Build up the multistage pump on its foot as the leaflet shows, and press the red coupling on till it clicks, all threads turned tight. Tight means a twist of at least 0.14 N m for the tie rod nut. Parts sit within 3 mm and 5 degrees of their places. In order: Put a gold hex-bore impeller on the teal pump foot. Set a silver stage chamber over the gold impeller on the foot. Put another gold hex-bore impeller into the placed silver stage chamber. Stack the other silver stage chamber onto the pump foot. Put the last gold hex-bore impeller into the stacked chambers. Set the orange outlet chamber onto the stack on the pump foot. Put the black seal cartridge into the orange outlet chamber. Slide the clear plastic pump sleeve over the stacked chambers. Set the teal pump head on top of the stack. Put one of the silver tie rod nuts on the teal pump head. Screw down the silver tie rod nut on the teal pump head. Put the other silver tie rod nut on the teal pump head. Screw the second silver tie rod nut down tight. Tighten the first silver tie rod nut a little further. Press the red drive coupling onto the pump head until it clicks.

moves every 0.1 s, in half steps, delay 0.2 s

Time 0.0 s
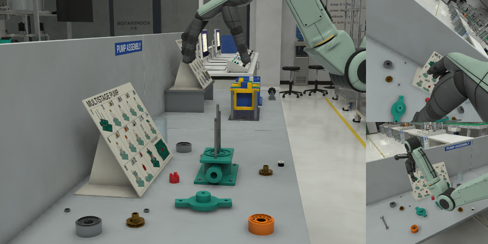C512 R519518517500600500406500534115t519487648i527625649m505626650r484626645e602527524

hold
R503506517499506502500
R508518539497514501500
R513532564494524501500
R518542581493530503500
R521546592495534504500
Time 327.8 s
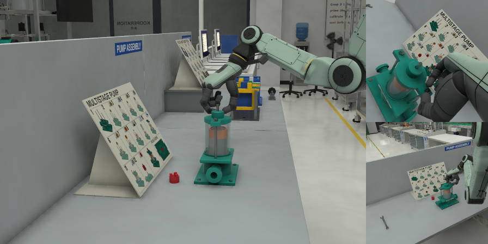C512 R528568608500600500404500471006t523538629i524574631m508552590r487548580e613533562

R499500502
R496498502t500502500i500498500
Rt500505499i501496500
Ri501495500
Ri500495500
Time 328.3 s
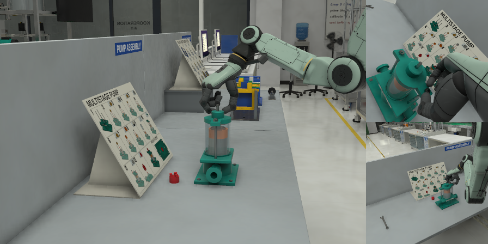C512 R528568608500600500404500471006t523538629i524575630m508552590r487548580e613533562

Rt500498500i500495500
Ri500495500
Rt500503498i501497498
Rm500500498r500500499
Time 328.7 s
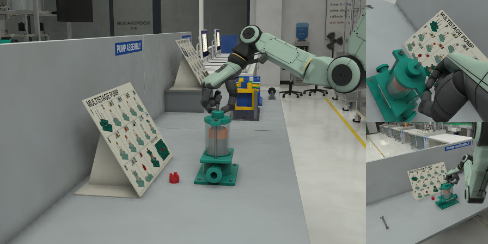C512 R528568608500600500404500471000t523541629i524569631m508552590r487548580e613533563

Rt500505498i501497498m500500497r500500498
Rt500505499i500496499m500500497r500501497
Rt500505498i500495498m500500498
Rt501506498i501494498m500500498r500500498
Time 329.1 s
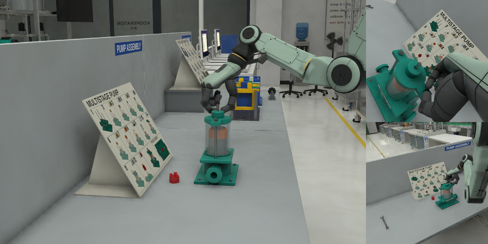C512 R527568608500600500404500471000t523541628i525568630m508552587r487548578e613533563

hold
R500502500500502500500t501507497i501493497m500500498r500500499
hold
Rt501509496i501493496r500501499
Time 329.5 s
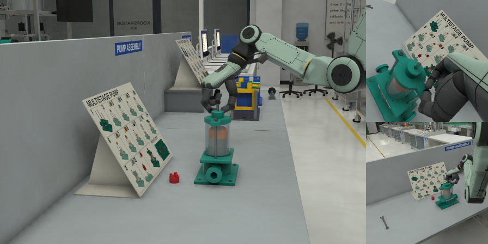C512 R527568608500600500404500471000t522541629i525568631m508552585r487549576e613533563

R500502500500502500500
Rt502510495i502491495m500500499r500500499
R500502500500502500500
R500502500500502500500
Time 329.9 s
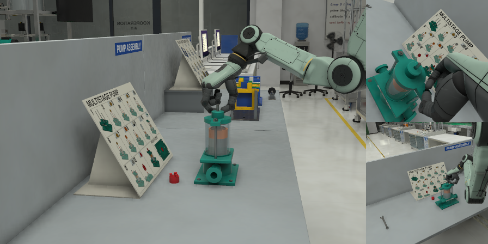C512 R527568608500600500404500473000t522541629i524568631m508552584r487550575e613533562

R500502500500504500500t502512494i502490494m500500499r500500499
hold
R501502498500502500500
R501502498500502500500t501513494i501488494m500500499r500500499
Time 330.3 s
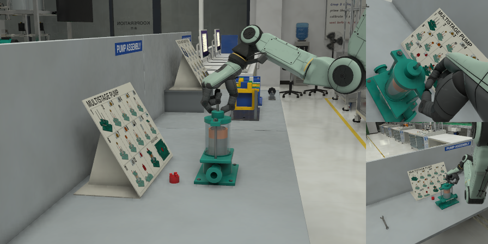C512 R527568608500600500403500475000t523541629i526568631m508552583r487549574e613534562

R501502498500504500500t501514493i501488493
hold
R500502500500504500500t503515492i503487492m500500499r500501499
R500502500500504500500
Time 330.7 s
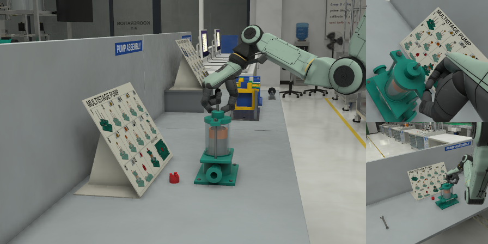C512 R527568608500600500403500477000t521541629i524568631m508552582r487549573e614534561

R500502500500504500500t503516492i503486492
R501502498500504500500
R499502497500504500500t502517491i500485491m500501499r500500499
hold
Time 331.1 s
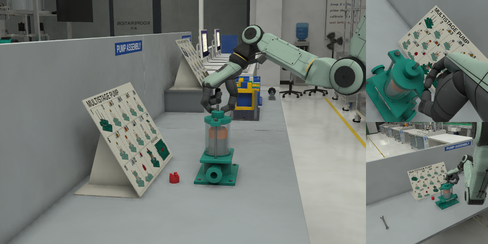C512 R527568609500600500402500480000t523542629i529567631m508552581r487550572e614534561

R501502498500502500500t503518490i499484490m500500499
R499502502500504500500
R499502502500506500500t506519489i503482489m500500499r500500499
R499502502500506500500
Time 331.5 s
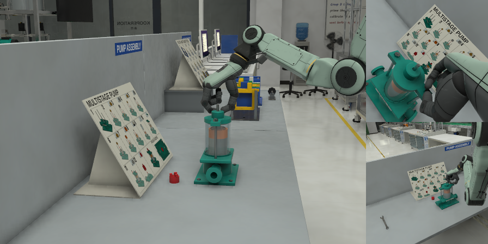C512 R528568608500600499401500483000t520542629i526568631m508553580r487550571e615534560

R499502502500504500500t506520488i503482488
hold
Rt506522487i504481487m500500499r500501499
R500502500500502500500
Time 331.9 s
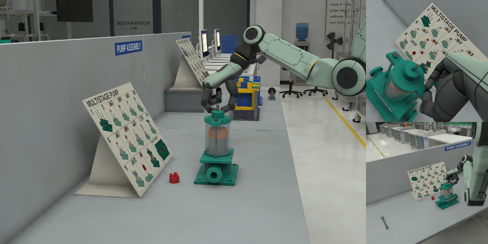C512 R528568608500600499401500486000t520542629i525568631m508553579r487550570e615535559

Ri504480487m500500499
Rt506523486i504479486m500500499
hold
R501502503500508500500t507524485r500500499
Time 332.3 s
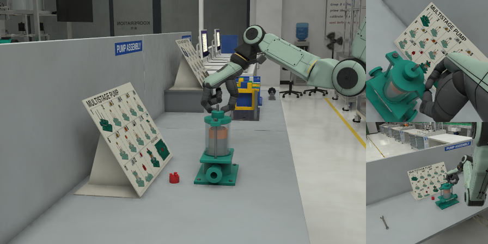C512 R528568608500600499401500486000t520542629i524568631m508553578r487551569e615535559

R501502503501518498500
R501502503503516499500t508525485i505478485m500501499
R501502503502512501500
R501502503500510500500t508526484i505477484r500500499
